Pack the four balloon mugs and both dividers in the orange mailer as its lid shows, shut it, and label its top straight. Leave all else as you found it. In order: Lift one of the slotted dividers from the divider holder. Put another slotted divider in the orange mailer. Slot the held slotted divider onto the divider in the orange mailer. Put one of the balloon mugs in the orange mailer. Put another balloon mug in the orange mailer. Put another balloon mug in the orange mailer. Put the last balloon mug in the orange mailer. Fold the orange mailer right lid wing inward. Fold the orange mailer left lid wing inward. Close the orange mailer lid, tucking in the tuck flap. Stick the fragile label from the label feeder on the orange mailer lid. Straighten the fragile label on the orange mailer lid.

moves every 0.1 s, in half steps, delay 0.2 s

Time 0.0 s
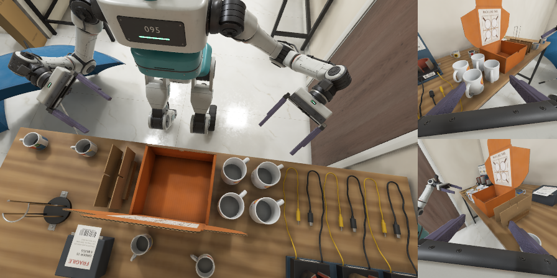C569 R409655334580536452441537429128e359686417 L559658316435544439429494570128e580669417

hold
R500496500 L500496500
R500484500e500484500 L500484500e500484500
R500470500e501468501 L500470500e500468500
R500460500e500460500 L500458500e500458500
R500450500e494456494 L500452500e503456497
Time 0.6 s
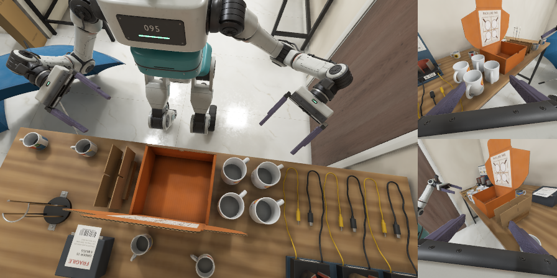C569 R409652334580536452441537428128e359685416 L559655316435544439429494570128e580667417

R500450500e494456494 L500450500e503456497
R500458500e499460499 L500458500e500460500
R500462500e501462501 L500462500e500462500
R500462500e501462501 L500464500e499462501
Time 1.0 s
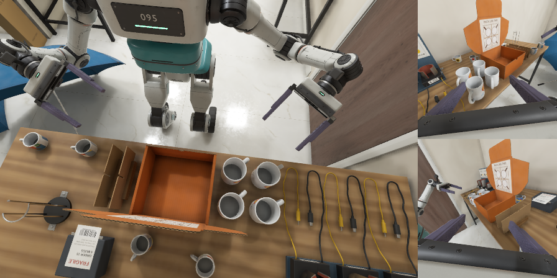C569 R409642334580536452441537429128e358675416 L559645316435544438429494570128e581658416

R500460500e501460501 L500460500e500460500
R500460500e501460501 L500460500e500460500
R500462500e501460501 L500460500e500460500
R500462500e501460501 L500462500e500460500
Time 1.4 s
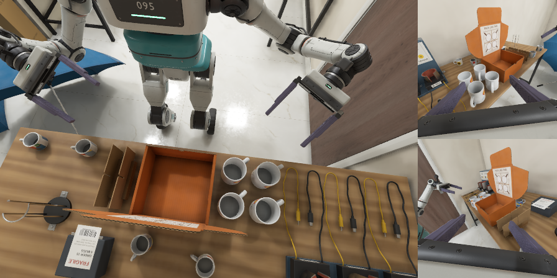C569 R409633334580536452441537429128e358666416 L559636316435544439429494570128e581649416

R500466500e504462504 L500466500e497462503
R500478500e509470508 L500480500e496472504
L500494500
hold
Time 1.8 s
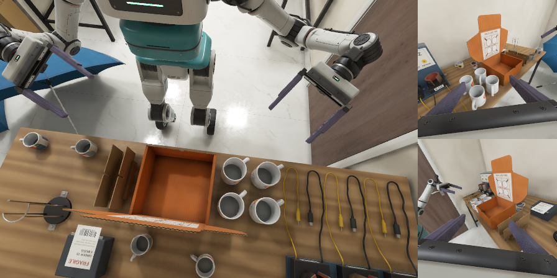C569 R409625334580536452441537429128e359656417 L559628316435544439429494570128e580638417

hold
hold
hold
L500498500 B499500502
B495500510
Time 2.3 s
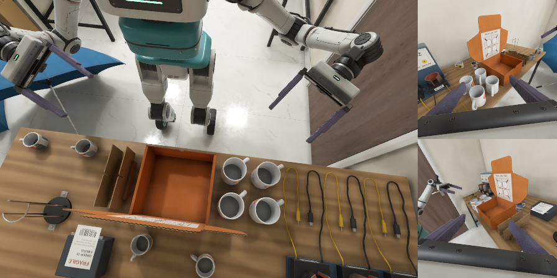C569 R409625334580536452441537429128e359656417 L559628316435544438429494570128e580638417

B489500522
R501498501 L503498503 B481499536
B475499549
R501498501 L501498504 B470499559
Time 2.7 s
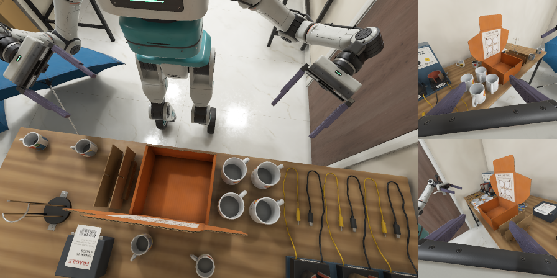C569 R412625334582536455443537427128e360656416 L563628322437544436427494568128e581638423

B466498566
B464497570
B464497572
R500500500 L500500500 B465498570
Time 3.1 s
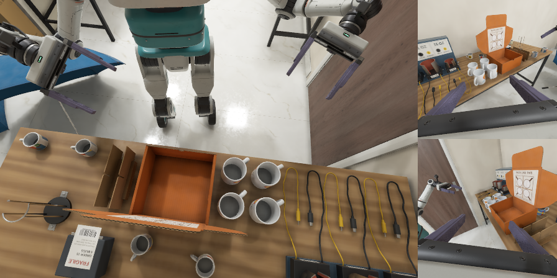C569 R430625340588536470457537418128e364656411 L580628354449544426416494554128e580638457

B467498565
B470498558
B476499548
B482500536
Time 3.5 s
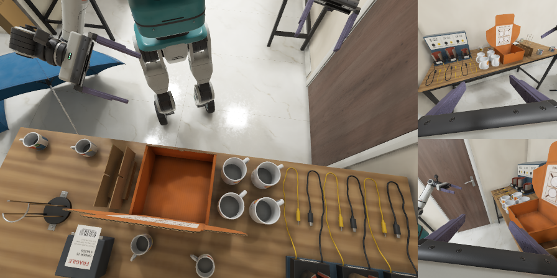C569 R449625351593536490476537410128e369656406 L593628398466544417407494535128e570638497

R500502497 L500502494 B489500522
B496500509
R496500499 L499500496 B507500504
B520500508
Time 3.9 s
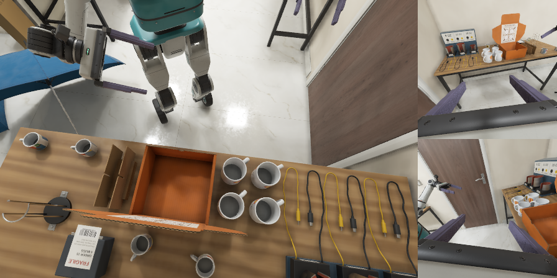C569 R458625359593536501486537408128e373656404 L596628422476544414403494524128e561638518

R501502496 B532500515
B543501521
B552501525
B558501528
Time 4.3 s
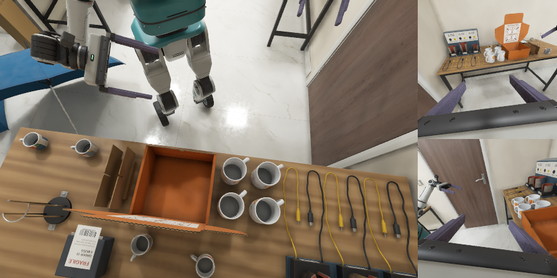C569 R466625350593536504489537408128e381656389 L601628417479544413402494520128e565638512

B561502529
R501500501 B560502528
L501500501 B556502527
B550501524
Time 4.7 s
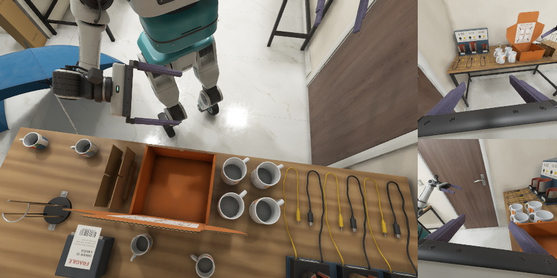C569 R488625328592536512497537407128e401656359 L617628407487544411401494512128e573638497

B541501520
B529500514
L499498501 B516500508
R496498501 B505500501
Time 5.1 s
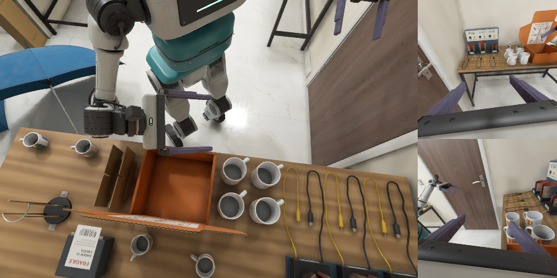C569 R508625312591536518504537407128e416656339 L631628400493544411400494505128e579638488

B499500491
B499500479
L499500499 B500500468
B501500457
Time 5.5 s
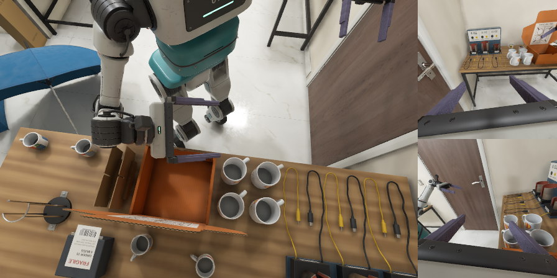C569 R509625310591536518504537407128e416656339 L632628398492544411400494505128e581638487

L500500497 B501500447
R497500500 B500500439
L499500499 B500500433
B500500429
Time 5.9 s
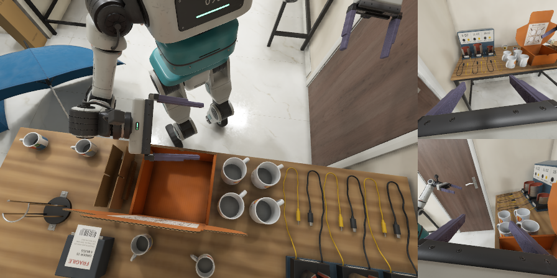C569 R495625308593536506492537408128e407656348 L629628379481544412402494518128e589638474

B500500426
B500500425
L500500500 B500500425
B500500428
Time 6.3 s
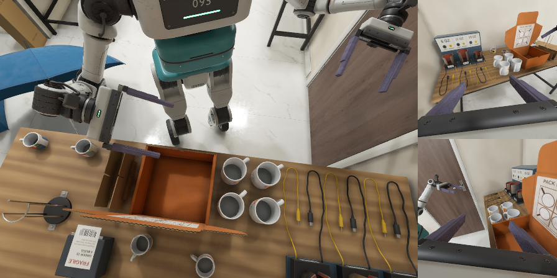C569 R471625309592536486472537412128e394656367 L617628348462544419408494539128e600638450

B500500433
B500500440
B500500448
B500500457
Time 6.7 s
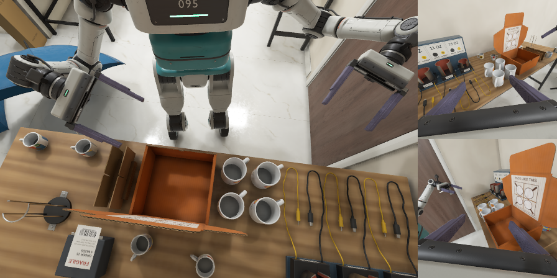C569 R446625315586536464451537421128e385656393 L597628318444544430420494560128e605638418

L501500501 B500500467
R501500499 B500500479
L501500501 B500500491
R503500500 L503500503
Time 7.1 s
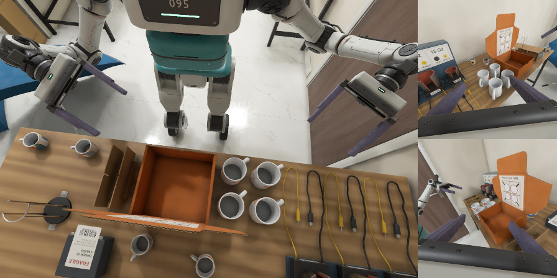C569 R435625321581536454442537427128e384656403 L585628306436544437428494569128e605638407

hold
hold
hold
hold
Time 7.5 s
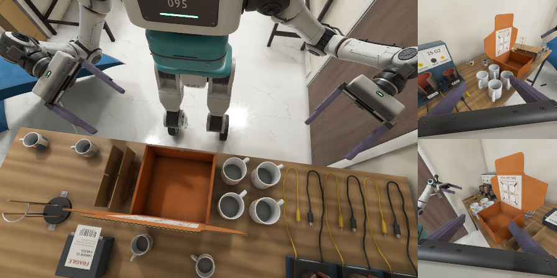C569 R434625321580536453441537428128e383656404 L584628305435544438429494570128e604638405

L501502499
L501506493499500496500
L504514484494498489500
L507520476493498482500
L508528469490498476500
L511534460485496469500
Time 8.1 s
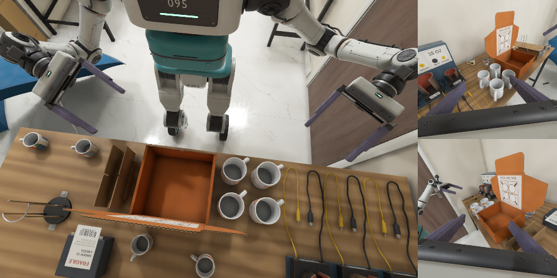C569 R434625321580536453441537428128e383656404 L585629303437546437428498570128e604638405

L514538455484498462500
L516538452481500454500e504494499
L516536449477502447500e504496501
L515534447474506441500e501500499
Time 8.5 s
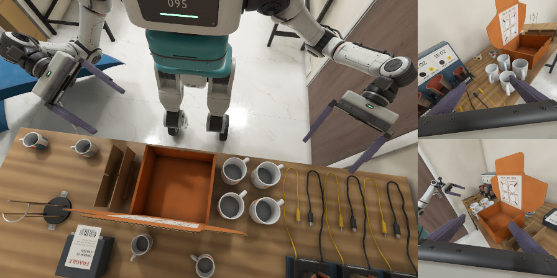C569 R433625321580536453441537428128e383656404 L587637294450552431430521568128e604639404

L512526445470510434500e500500497
L506516445465514427500e500500497
L495504448464518423500e500500497
L480490449459524418500e500500497
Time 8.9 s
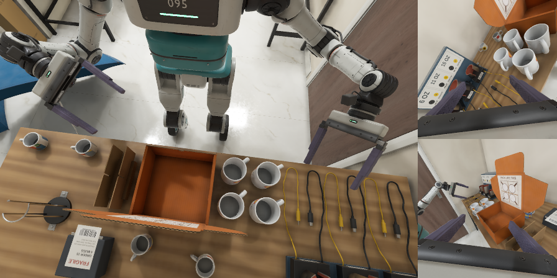C569 R433625321580536453441537428128e383656404 L590644282471555422452563562128e605638404

L467474451455528414500e500500494
L456458454451530410500
L444440457447530409500
L434424458439530407500
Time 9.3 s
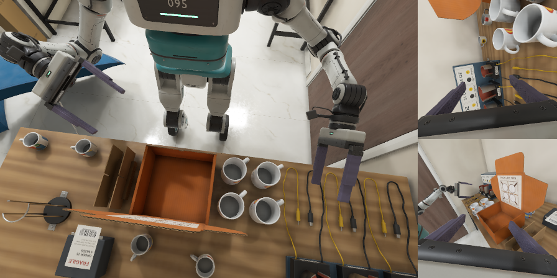C569 R433625321580536453441537428128e383656404 L585641270488538408522591535128e605638402

L425414466434530405500
L411414480431530405500
L397422497428528405500
L381436516430528406500
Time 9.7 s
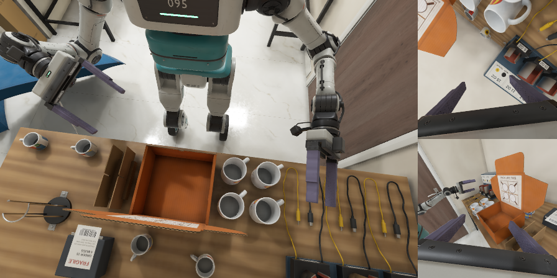C569 R434625321580536453441537428128e383656404 L569624261480502402582555485128e604639397

L370458533430530409500
L366480548430532415500
L369504562434532422500
L378526571437532427500e497500477
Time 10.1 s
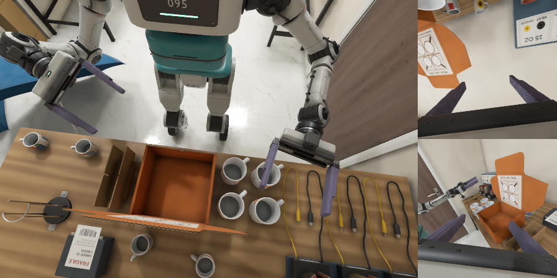C569 R433625321580536453441537428128e383656404 L546612265454477414589483457128e604639392

L391542575441534434500e494502477
L408554575446534441500
L424560572451532450500
L440562564458530457500
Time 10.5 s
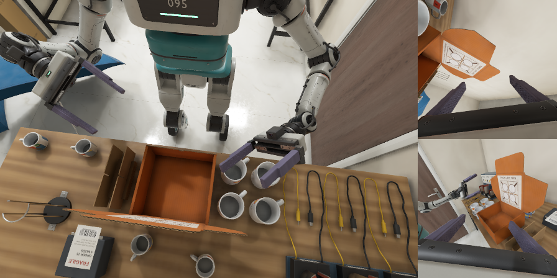C569 R433625321580536453441537428128e383656404 L518617280422476442550421465128e603640386

L454558559466526464500
L468550550471522469500
L479542538479518476500
L488530524486514486500e496504493
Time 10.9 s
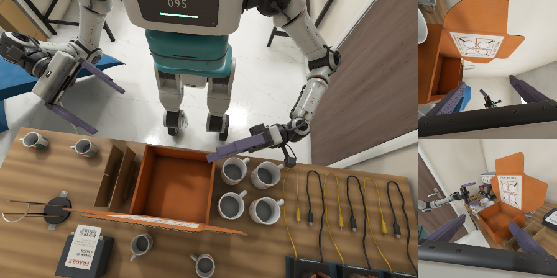C569 R433625321580536453441537428128e383656404 L503632296405493470511401491128e603638382

L493518513493508493500e493506496
L497504506e499502499
hold
L500500500500500500500
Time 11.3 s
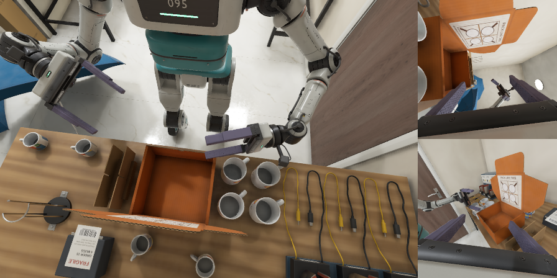C569 R433625321580536453441537428128e383656404 L501638300402500478500400500128e603639381

hold
hold
L500498500e486516506
Le472534512
Le463540512
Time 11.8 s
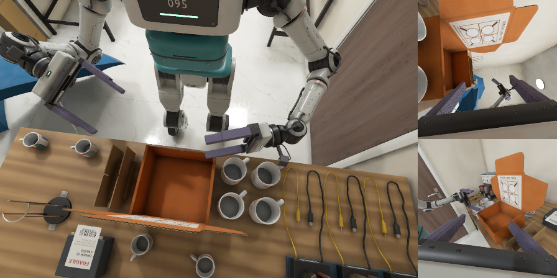C569 R433625321580536453441537428128e383656404 L501638301402500478500400500128e603639381

Le461542512
Le463534509
L500500500
hold
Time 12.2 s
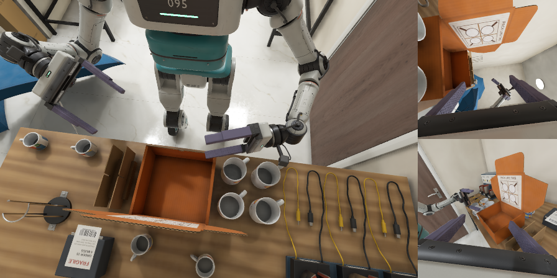C569 R433625321580536453441537428128e383656404 L501637301402500478500400500128e595647384

hold
hold
R496500490501504501460
R490502473503508506460
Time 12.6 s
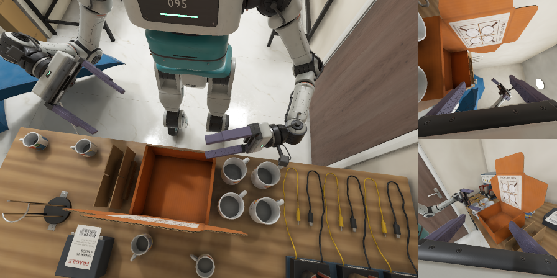C569 R433625321580536453441537428128e383656404 L501637301402500478500400500128e593649385

R481504451509514511460
R472506431513522515500
R466510414514528520460e465462438
R464516406516534524460e469456428
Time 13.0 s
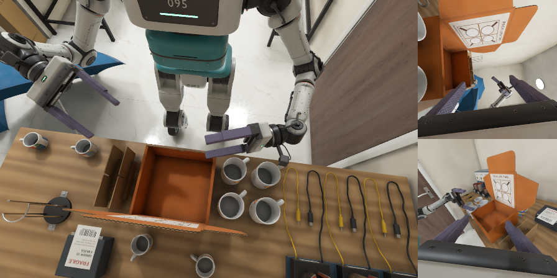C569 R430626313574543448433537435096e380653400 L501637301402500478500400500128e593649385

R466524411519538527460e477456430
R471532427520540528478e488460435
R477544452520540528500e498472448
R483556478520540528500e508486460
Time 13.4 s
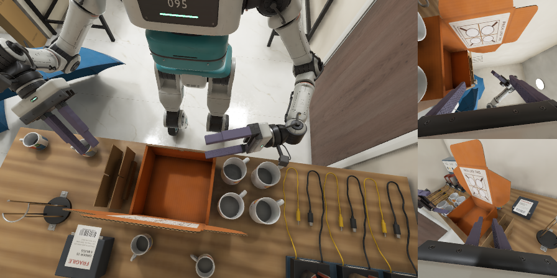C569 R423630294550563440413530460025e373644385 L501637301402500478500400500128e593649385

R489566509520540528500e505492474
R493570533519540527500e493484487
R493566547517534522500e482478496
R494556550514528520500e480476497
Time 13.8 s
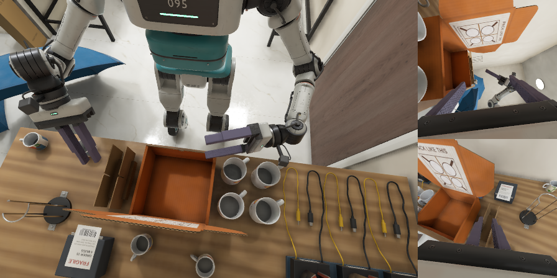C569 R420643292516579441401513492025e374639376 L501637301402500478500400500128e593649385

R495540540510518513500e486482497
R496524527507510507500e493490499
Re499496499
R500502503
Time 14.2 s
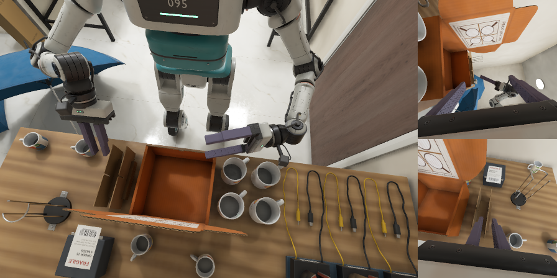C569 R418654301495585447401500511025e370635375 L501637301402500478500400500128e593649385

hold
R500500500500500500500
R500500500
hold
R503506500e494496500
R501512501e489490503
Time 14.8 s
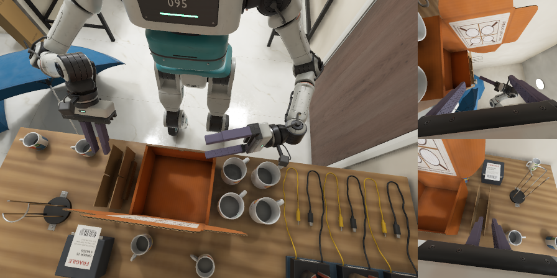C569 R418654302493585448401500512025e370634375 L501637301402500478500400500128e593649385

R499520501e486488509
R500528500e489494514
R500538500
R500544503501500499500
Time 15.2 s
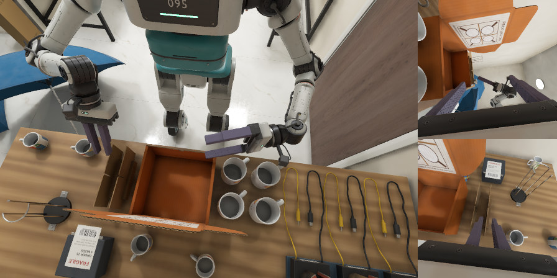C569 R418659302493585448401499512025e367632377 L501637301402500478500400500128e593649385

R499544501
R500542500
R500536500
R500528500500500500474
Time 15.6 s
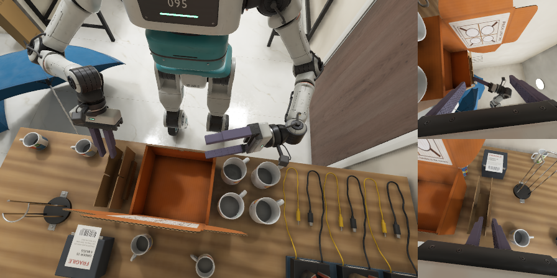C569 R418667302494586449401500512025e367634380 L501637301402500478500400500128e593649385

R501518501
R501510499
hold
hold
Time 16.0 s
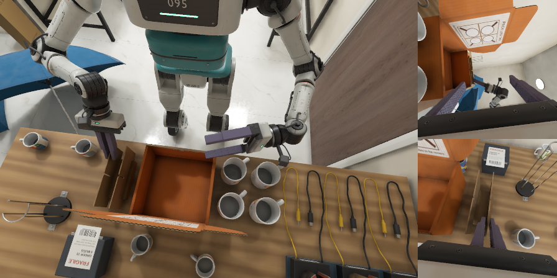C569 R419673302494586449401500512002e367636383 L501637301402500478500400500128e593649385

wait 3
R500496503
R500486506
R500468511
R500452514
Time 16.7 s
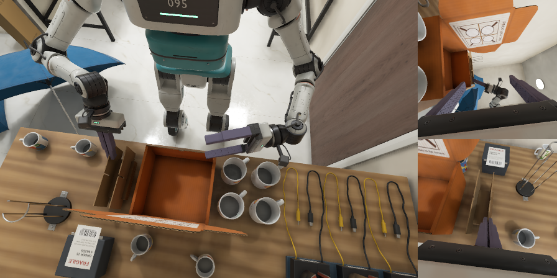C569 R419672303494586449401500512002e367635383 L501637301402500478500400500128e593649385

R502432513
R503418511500500500500e494470463
R509416508499500496500
R514422503497500489500
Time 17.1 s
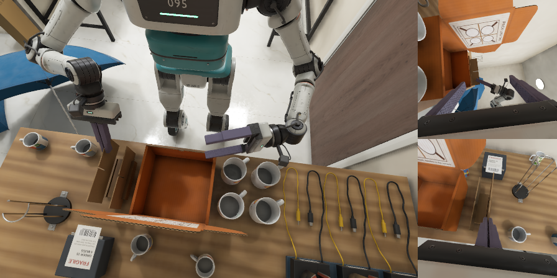C569 R419660305494586449401500512002e366633380 L501637301402500478500400500128e593649385

R528440500497502477500
R541458498494504466500
R552476498491504458500
R559488499490504453500
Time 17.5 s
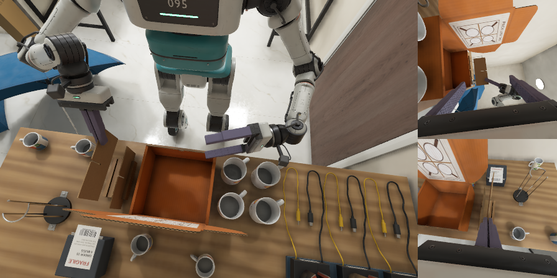C569 R424644306504584446402513513002e366628373 L501637301402500478500400500128e593649385

R562492499490504451500
R564492498488504449500
R564492498488506449500
R564492498488506449500
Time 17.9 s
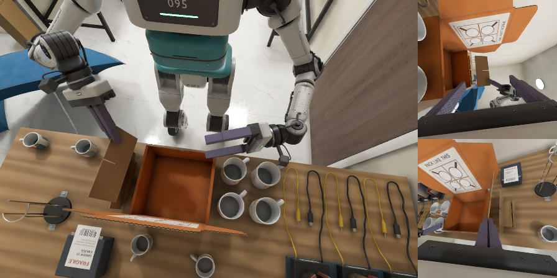C569 R437641306531574440413548514002e367635381 L501637301402500478500400500128e593649385

R566492498488504449500
R566492498488504449500
R566492498490504451500
R566494498490506451500
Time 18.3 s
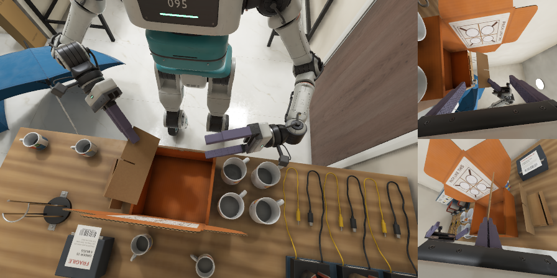C569 R451640305554551433439579511002e372646395 L501637301402500478500400500128e593649385

R568494499488506449500
R566494501488506449500
R558494498490504456500
R549494498493504465500
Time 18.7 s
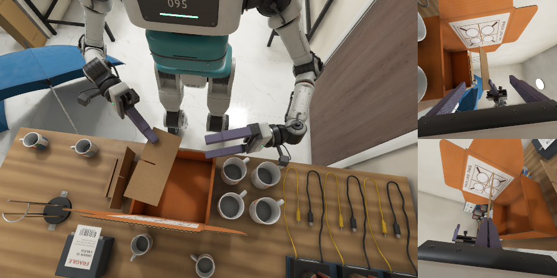C569 R468638305566518427479598505002e392660413 L501637301402500478500400500128e593649385

R535496498494502475500
R520498500496502484500
R508498500499500493500
hold
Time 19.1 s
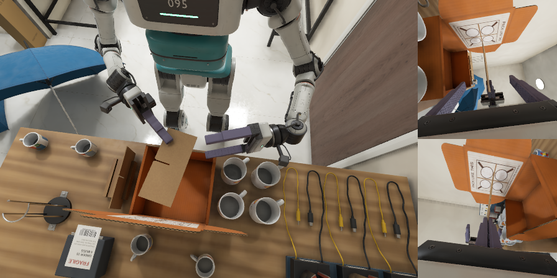C569 R476637305566501425498600500002e399663418 L501637301402500478500400500128e593649385

hold
hold
L496500499
L489500497
L477498495
